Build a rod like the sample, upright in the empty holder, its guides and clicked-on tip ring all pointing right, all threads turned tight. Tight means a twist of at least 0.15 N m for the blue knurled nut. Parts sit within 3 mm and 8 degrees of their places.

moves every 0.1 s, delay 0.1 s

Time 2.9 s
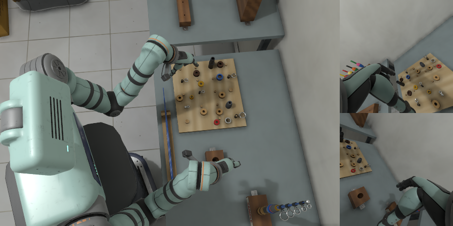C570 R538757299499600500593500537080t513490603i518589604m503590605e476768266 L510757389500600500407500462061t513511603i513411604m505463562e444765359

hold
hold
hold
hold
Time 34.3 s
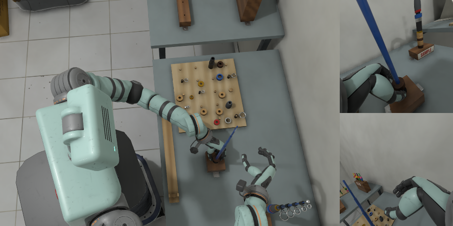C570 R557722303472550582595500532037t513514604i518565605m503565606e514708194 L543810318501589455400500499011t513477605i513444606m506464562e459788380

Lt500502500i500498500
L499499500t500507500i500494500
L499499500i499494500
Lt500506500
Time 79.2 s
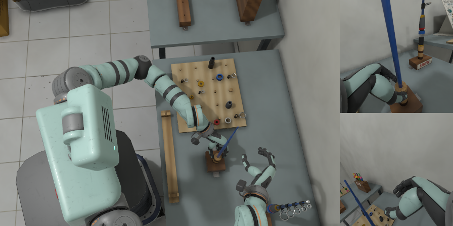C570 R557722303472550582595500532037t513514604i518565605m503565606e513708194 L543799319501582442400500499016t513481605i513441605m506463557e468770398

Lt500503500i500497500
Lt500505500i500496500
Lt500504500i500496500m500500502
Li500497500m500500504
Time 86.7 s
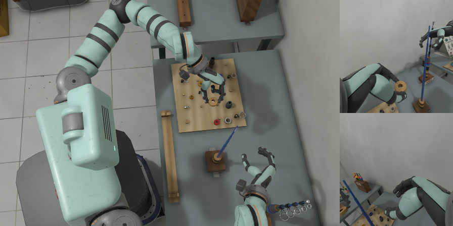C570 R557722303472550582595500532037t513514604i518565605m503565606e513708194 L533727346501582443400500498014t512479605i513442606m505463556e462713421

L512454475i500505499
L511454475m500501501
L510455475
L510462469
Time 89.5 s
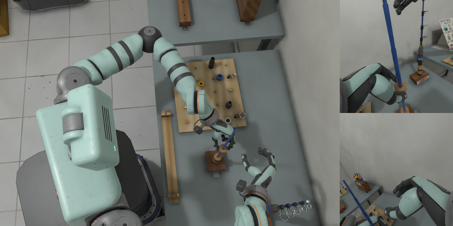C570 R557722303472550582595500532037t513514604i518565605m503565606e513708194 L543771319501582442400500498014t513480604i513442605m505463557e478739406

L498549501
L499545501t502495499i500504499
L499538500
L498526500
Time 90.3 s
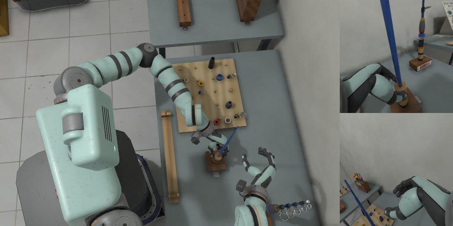C570 R557722303472550582595500532037t513514604i518565605m503565606e513708194 L543796319501582442400500498015t513480605i513441605m505463557e474756403

Lt500502500i500498500
Lt500503500i500498500
Lt500505500i500495500m500500501
Lm500500503
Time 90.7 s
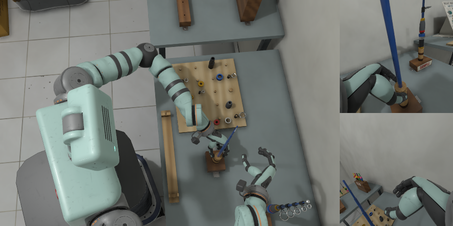C570 R557722303472550582595500532037t513514604i518565605m503565606e513708194 L543795319501582442400500498019t513483605i513438605m505463557e474756403

Lm500500504
Lm500500504
hold
Lm500500502
hold
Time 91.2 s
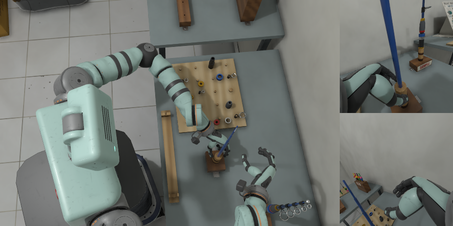C570 R557722303472550582595500532037t513514604i518565605m503565606e513708194 L543795319501582442400500498024t513486604i513435605m505464562e474756403

hold
Lt500501500i500499500
Lt500506501i500493501
Lt500514501i500484501
Lt500521500i500479499
Lt500519498i500483497
hold
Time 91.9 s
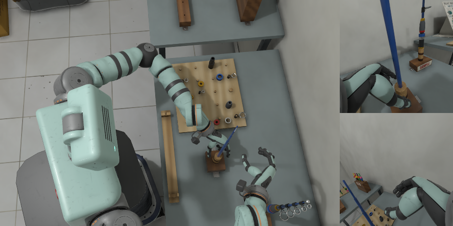C570 R557722303472550582595500532037t513514604i518565605m503565606e513708194 L543795319501582442400500498049t513502605i512417606m505464562e474756403

hold
hold
hold
L499496512t500495501i500505499
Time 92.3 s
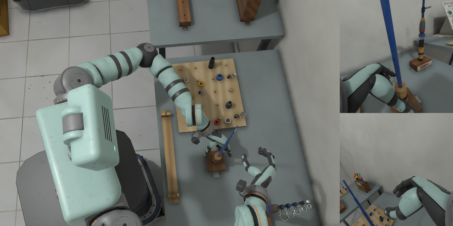C570 R557722303472550582595500532037t513514604i518565605m503565606e513708194 L543795319501582442400500498058t513510603i512415605m505464562e474756403

L498494526t500491499i500511492
L496493540501498500500t500488495i500512491
L494493549502495500500t500487489i500511487e479482528
L492493553504492501500t500488488i501509492e476483528
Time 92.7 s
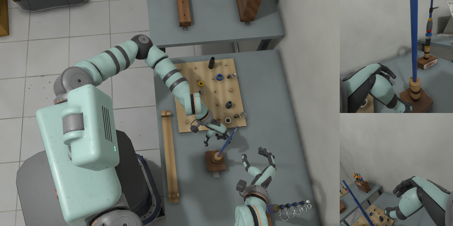C570 R557722303472550582595500532037t513514604i518565605m503565606e513708194 L542793335503583444400500494039t513497600i513428596m505464562e467750413

L490494553505489501500t500489491i500503495e474487525
L490496553505487501500t500496495i500503498e473488523
L490496553505487501500t500498498
L490496553505488501500t500498499i500501500
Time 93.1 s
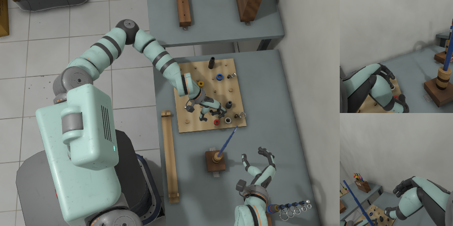C570 R557722303472550582595500532037t513514604i518565605m503565606e513708194 L538792359512586451403500476027t513488591i513433591m505464562e454745423

L490496553505489501500t500496499i500502499m500500499
L491495553504492501500t500498500i500501500m500499500
L491496552502496500500i500502500m500500499
L491497553t500498500i500503500m500500498
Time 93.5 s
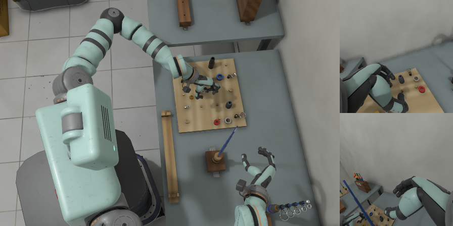C570 R557722303472550582595500532037t513514604i518565605m503565606e513708194 L534790382516589457406500465024t513486591i513435591m505463562e441738430

L491501553t501500500i500500501m500500501
L492511550i500499500m500500501
L493521545e492497502
L496534532t500501500
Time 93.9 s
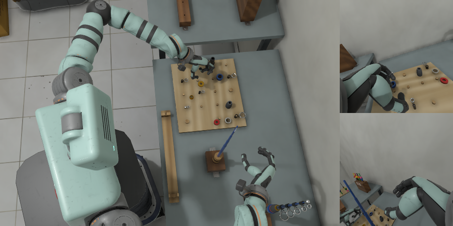C570 R557722303472550582595500532037t513514604i518565605m503565606e513708194 L530796404516589457406500465024t514486591i513435591m505463562e433733433

L498542519
L499538508
L499527501
L499514498
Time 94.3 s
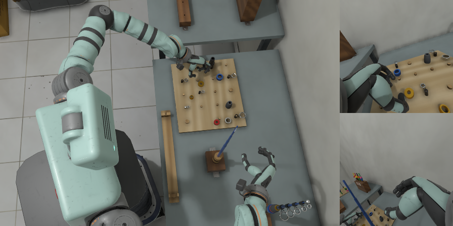C570 R557722303472550582595500532037t513514604i518565605m503565606e513708194 L530812409516589457406500465024t514486591i513435591m505463562e435741431

hold
hold
hold
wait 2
L500498499
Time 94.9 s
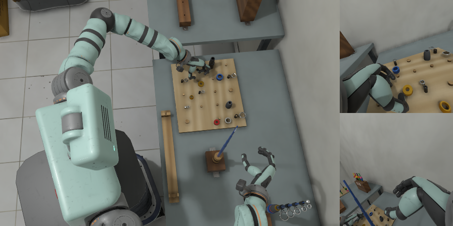C570 R557722303472550582595500532037t513514604i518565605m503565606e513708194 L530813409516589457406500465024t514486591i513435591m505463562e435742431

hold
hold
L499498499
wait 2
L500505496
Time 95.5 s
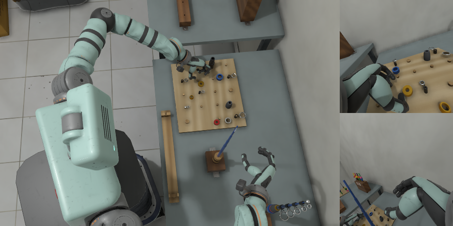C570 R557722303472550582595500532037t513514604i518565605m503565606e513708194 L530813409516589458406500465024t514486591i513435591m505463562e435742431

L501511493
L502514492
L502515491t500498500i500503500
L501514492500499500500t500499500i500502500
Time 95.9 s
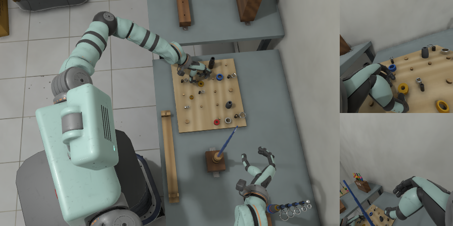C570 R557722303472550582595500532037t513514604i518565605m503565606e513708194 L531819406516589457406500465024t514486591i513435591m505463562e437748429

L501512493t500496499i500504499m500500498
L501506496500500500500t500499500i500500501m500500501
Lt500499500i500502500m500500499
Lt500497500i501503500m500500497
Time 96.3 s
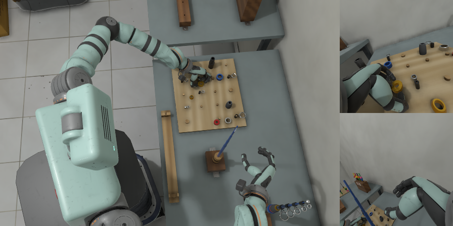C570 R557722303472550582595500532037t513514604i518565605m503565606e513708194 L532823404516589457407500464021t514484590i514438591m505463562e438751428

L499500499i501504499m500500497
Lt500496499m500500497
Lt500496500i500503500m500500497
Lt500496500i500502500
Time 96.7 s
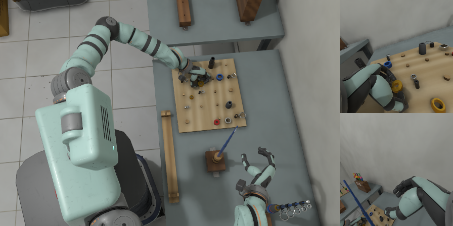C570 R557722303472550582595500532037t513514604i518565605m503565606e514708194 L532823404516589457407500464017t514482590i515442590m505463558e438751428

Li500502500m500500497
Lt500496500i500502500
Lt500496500i500502500m500500498
Li500503500m500499498
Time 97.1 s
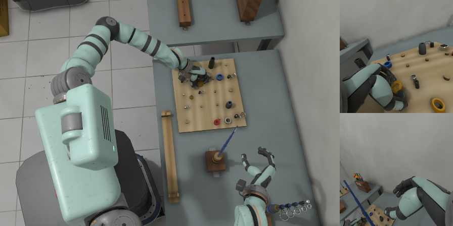C570 R557722303472550582595500532037t513514604i518565605m503565606e514708194 L532823404516589457407500464014t514480590i514443591m505463555e438751428

Lt500496499
hold
Lt500496499i501503499
hold
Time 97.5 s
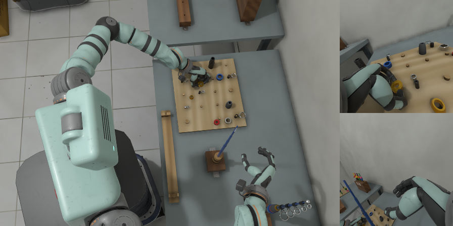C570 R557722303472550582595500532037t513514604i518565605m503565606e514708194 L532823404516589457407500464013t515479590i514444591m505462554e438751428

hold
L499496500i500504499
L499491499
L499483498i500503499
